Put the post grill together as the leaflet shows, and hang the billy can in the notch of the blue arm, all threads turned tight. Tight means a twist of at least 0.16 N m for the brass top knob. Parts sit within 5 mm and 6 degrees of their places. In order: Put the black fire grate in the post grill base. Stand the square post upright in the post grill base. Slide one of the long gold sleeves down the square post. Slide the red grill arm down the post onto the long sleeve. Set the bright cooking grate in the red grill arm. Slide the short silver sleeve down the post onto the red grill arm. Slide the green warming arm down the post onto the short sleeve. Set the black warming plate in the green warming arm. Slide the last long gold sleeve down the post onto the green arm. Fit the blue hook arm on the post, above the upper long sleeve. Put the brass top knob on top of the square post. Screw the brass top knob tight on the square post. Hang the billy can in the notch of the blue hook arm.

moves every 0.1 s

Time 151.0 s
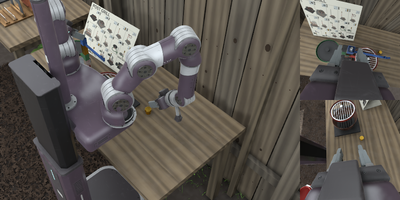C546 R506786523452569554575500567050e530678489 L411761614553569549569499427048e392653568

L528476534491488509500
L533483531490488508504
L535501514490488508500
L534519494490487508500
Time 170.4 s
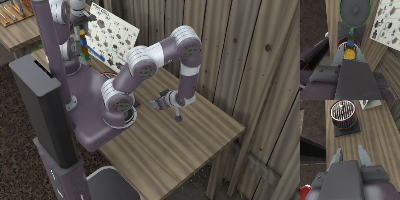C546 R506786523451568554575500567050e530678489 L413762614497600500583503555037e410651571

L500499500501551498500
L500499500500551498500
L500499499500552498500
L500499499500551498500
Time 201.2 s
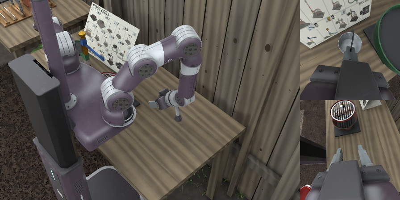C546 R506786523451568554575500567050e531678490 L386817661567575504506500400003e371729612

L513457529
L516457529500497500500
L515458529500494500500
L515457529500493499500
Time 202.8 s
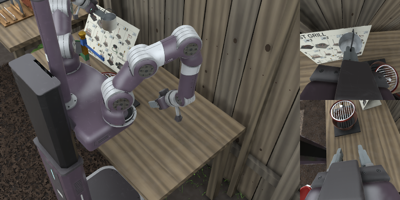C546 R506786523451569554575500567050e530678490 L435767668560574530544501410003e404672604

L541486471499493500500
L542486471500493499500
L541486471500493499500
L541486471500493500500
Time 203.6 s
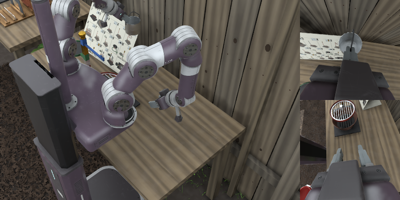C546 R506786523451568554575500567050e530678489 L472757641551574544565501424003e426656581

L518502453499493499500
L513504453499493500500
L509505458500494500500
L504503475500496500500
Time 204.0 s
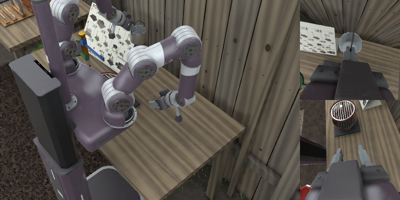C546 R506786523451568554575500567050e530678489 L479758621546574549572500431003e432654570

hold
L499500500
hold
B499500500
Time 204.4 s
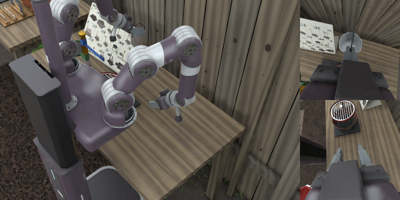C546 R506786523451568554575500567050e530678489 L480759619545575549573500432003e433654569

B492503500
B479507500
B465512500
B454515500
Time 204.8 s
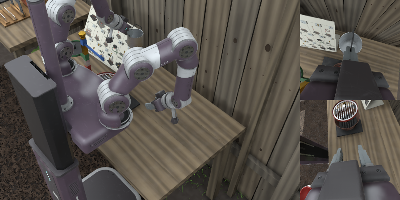C546 R500786520451568554574500567050e522677486 L473759616545575549573501432003e425654565

B448517500
B448517500
B453516499
L504501503500500500500 B463513499
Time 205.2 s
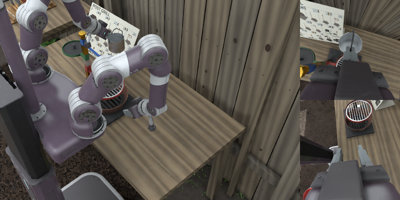C546 R476785509452568555575500567050e501678476 L449758606546574549573500432003e404654556

B476508500
hold
hold
hold
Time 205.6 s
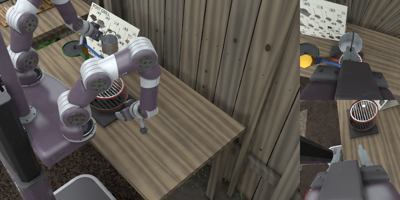C546 R471786507452568555575500567050e495678474 L444759604546574549573500432003e398654554

hold
L497498498
hold
hold
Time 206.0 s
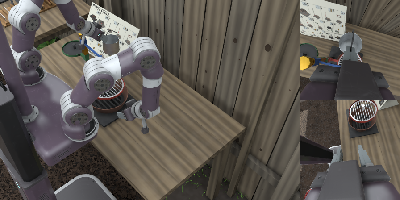C546 R472786507451568554575500567050e495678474 L445759604546574549573500432003e398654553

hold
hold
hold
L506503485500501500500
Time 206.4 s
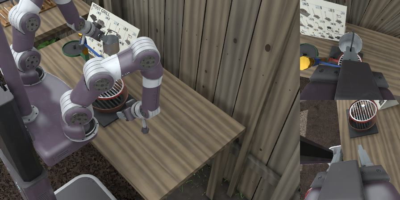C546 R472786507451568554575500567050e495678474 L445759604545574549573500432003e398654553

L513508470
L518510462500502500500
L520512458500503500500
L521513457500503499500
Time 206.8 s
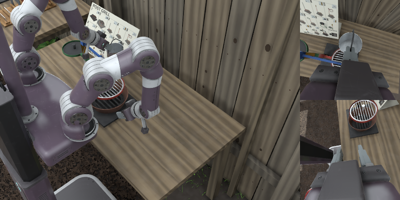C546 R471786507451568554575500567050e495678474 L453764589546575548572501430003e406656548

L520513458500503499500
L513515458500503500500
L504517461500503500500
L484517477
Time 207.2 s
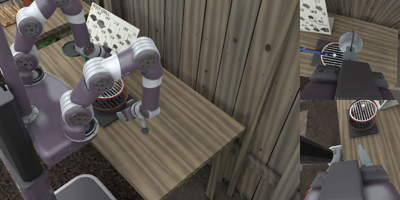C546 R472786507451568554575500567050e495678474 L459771572548574547569501428003e417661540

L466514495499502499500
L461510507499502499500
L466507510
L480504506
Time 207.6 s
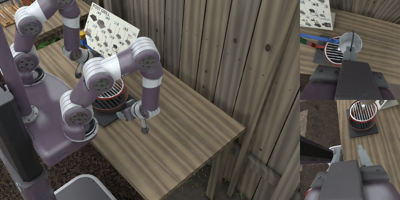C546 R471786507451568554575500567050e495678474 L445776572550574545567499426003e416664546

Le483500494
L499499499
hold
hold
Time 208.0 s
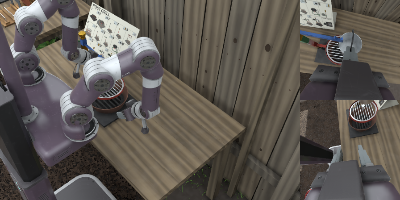C546 R472786507451568555575500567050e495678474 L443776572550574545567500426003e416665547

hold
L498499501
L498499501
hold
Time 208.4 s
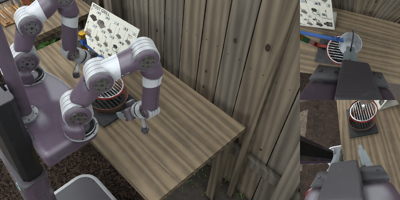C546 R471786507451568554575500567050e495678474 L443776573550574545567500426003e416665547

hold
L493500506501500500500
Re501500500 L487500512e488502512
Re502500500 L485500515501500499500e483503513
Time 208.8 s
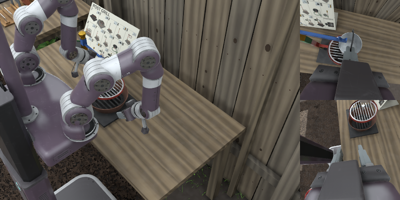C546 R472786507451568555575500567050e495678474 L441777575550574545567500426003e414665550

L486500514502500499500
L490503509
L495507504
L498508501
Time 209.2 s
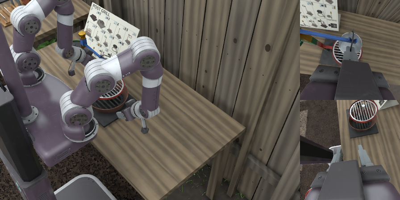C546 R471786507452568554575500567050e495678474 L437778580550573546567501426003e411668555

L498507500
L498504500
hold
hold
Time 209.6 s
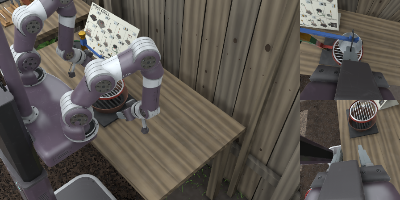C546 R472786507451568554575500567050e495678474 L437781580550573546567501426003e413670557

hold
L499499500500500500523
hold
hold
hold
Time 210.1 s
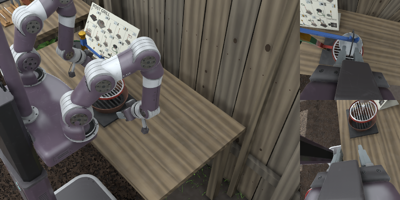C546 R471786507451568554575500567050e495678474 L437781580550573546567501426026e412670557

L499497499
L499486499e487486490
L500474498e473474478
Re500500500 L502468492e466469466
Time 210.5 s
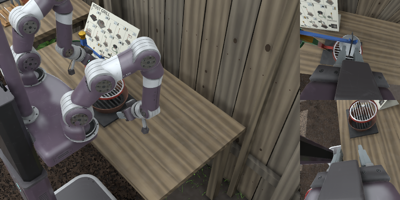C546 R472786507451568554575500567050e495678474 L437777580550573546567501426026e407664552

Re502500500 L506467484e466472460
Re503500501 L511472476e473480461
L515480470e484486467
L514486472e492491477
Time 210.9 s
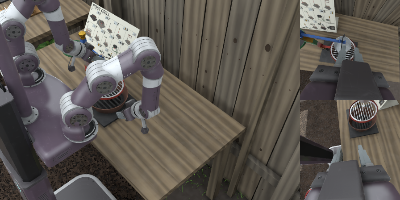C546 R471786507451568554575500567050e496678474 L440764572550573547567501426026e396655536

L511490477
L506494487
hold
hold
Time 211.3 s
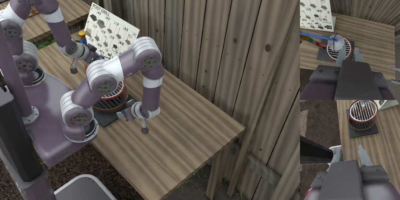C546 R472786507451568554575500567050e496678474 L444760564550573547567501426026e395653531

hold
hold
hold
hold
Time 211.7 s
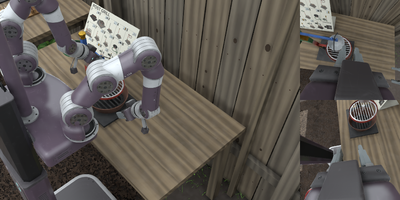C546 R471786507451568554575500567050e496678474 L444761564550573546567501426026e395653531

hold
hold
hold
hold
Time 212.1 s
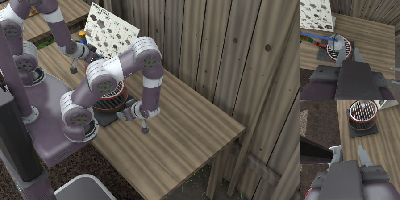C546 R471786507451568554575500567050e496678474 L444761564550573546567501426026e395653531

done
